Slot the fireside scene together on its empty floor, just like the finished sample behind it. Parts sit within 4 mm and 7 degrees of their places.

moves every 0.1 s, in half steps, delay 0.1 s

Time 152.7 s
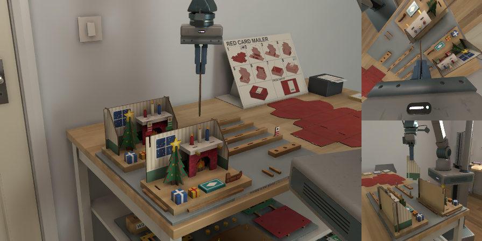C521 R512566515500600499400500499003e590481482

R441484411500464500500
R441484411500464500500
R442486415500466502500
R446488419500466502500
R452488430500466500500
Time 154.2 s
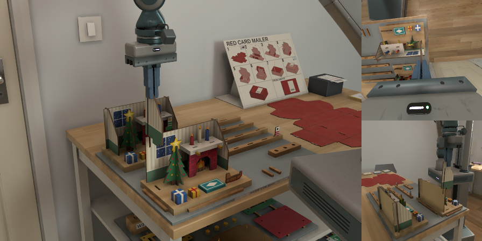C521 R483570473500600500417500444003e569491475

R500500500
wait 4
R502506500498500500500
R502512500498498498500
R502518500498498498500
R502526498
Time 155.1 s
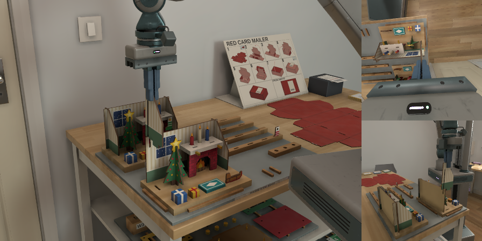C521 R483571473500600499418499443003e568491475

R502534500
R500540500
R500536500
R500530500
R500544502
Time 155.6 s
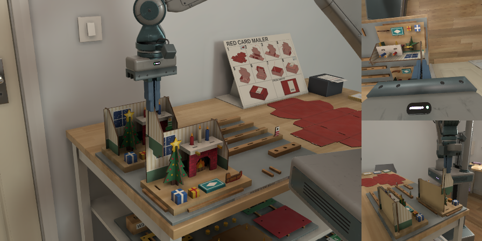C521 R483578473500600499418499443003e567493476

R500564502
R498588502
R498610502
R486492505500500500500
hold
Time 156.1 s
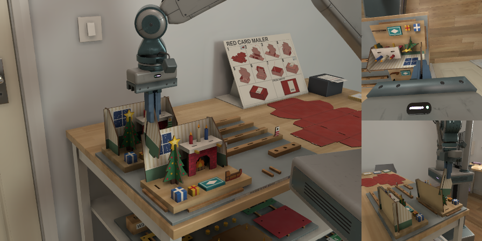C521 R483585473499600501418500443004e565495475

R494452500500500504500
R490452503500500502500
hold
hold
hold
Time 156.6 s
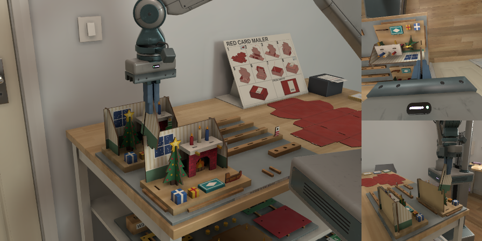C521 R482579473499600501418500443003e566493475

hold
hold
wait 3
R496494502496500500500
R496490502492498498500
R496484504486498495500
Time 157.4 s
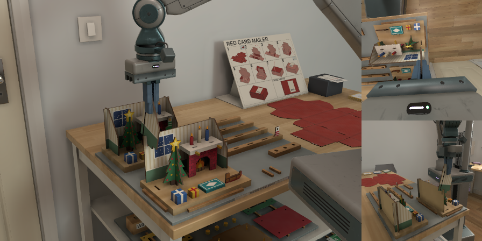C521 R482579473500600500418500443003e566494475

R496480504482500491500
R494480504477500487500
R494482504477500487500
R496488504479500487500
R498494506483500489500
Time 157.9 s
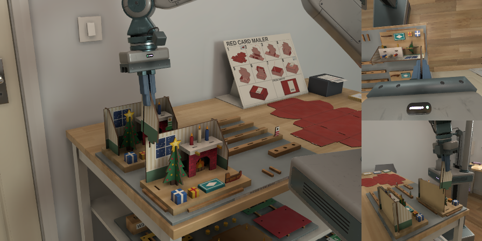C521 R481574475509598483418498443003e562500481

R498498504490498493500
R500500502494498496500
R502500500
hold
hold
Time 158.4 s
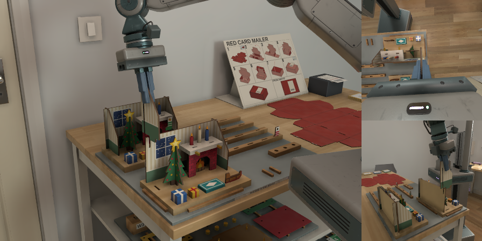C521 R481574476516595474418498442003e558505484

hold
hold
R506500494502502502500
R511502485506502504500
R515502483508500504500
R513502483508500504500
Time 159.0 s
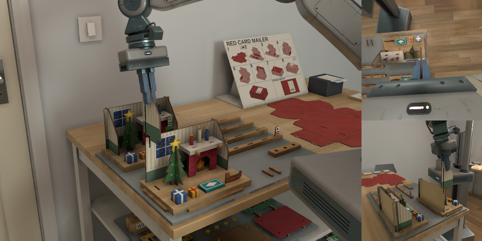C521 R482574474514596477418498443003e560502483

R507502490506500502500
R506500494504500502500
hold
hold
hold
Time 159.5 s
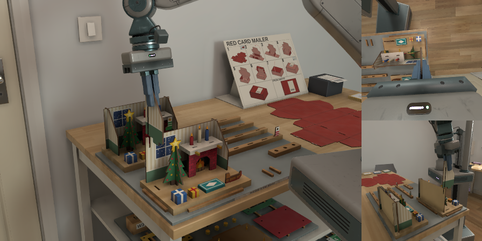C521 R484574472512597481418499443003e563498480

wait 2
R500510500
R500520500
R502530500
R500534500
R500530502
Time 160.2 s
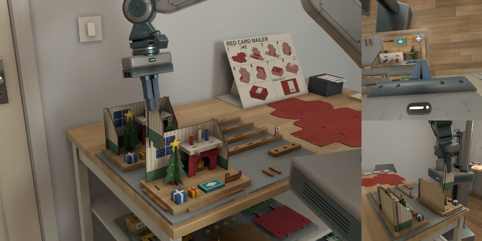C521 R484578472512597481418499443003e562499481

R500524502
R500520502
R502516500
R500510500
hold
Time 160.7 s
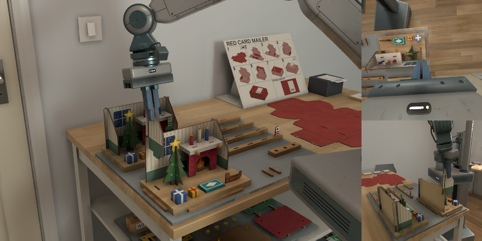C521 R484584472512597481418499443003e561501482

hold
R500504500498500500500
hold
hold
hold
R500514500
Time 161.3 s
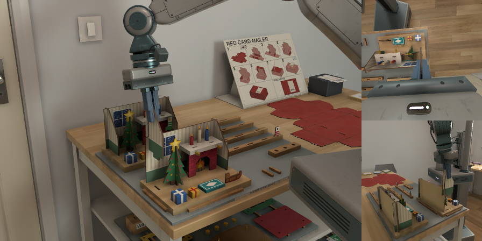C521 R484584472512597480418499443003e561501482

R500528502
R500542502
R500550504498500498500
R500552504
R498552502
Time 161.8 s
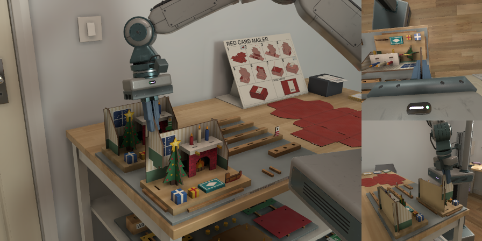C521 R483592472512597480418498443003e559504483

R498548502
R500544502498500500500
R500534502
R500526500
R500520500
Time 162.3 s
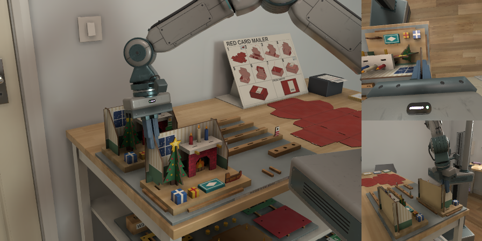C521 R483603473513597479418498443003e555509485

R500516500
R500514500
R500514500
hold
hold
